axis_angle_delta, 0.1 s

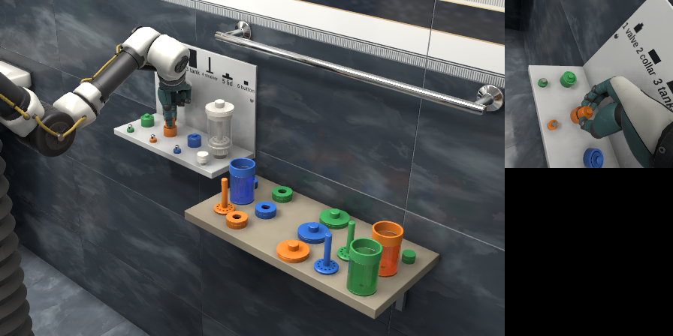R 580 -128 103, 1 0 -100, 71 71 1, 18, tips 15 30 124, 24 63 125, 6 64 125, -10 43 56, -22 42 51. Base. Camera -422 -1284 760, 67 59 -46, 67 -74 2

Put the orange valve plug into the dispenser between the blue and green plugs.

position: 0.1 0.0 -0.8; rotation: 0.77 0.60 -0.21 0.1; gripper: 0.3; thumb: 0.0 0.6 -0.2; index: -0.1 -0.4 -0.1; middle: 0.0 -0.3 -0.1; ring: 0.0 -0.1 0.0; little: 0.1 0.0 0.1
base: 0.0 0.0 0.0
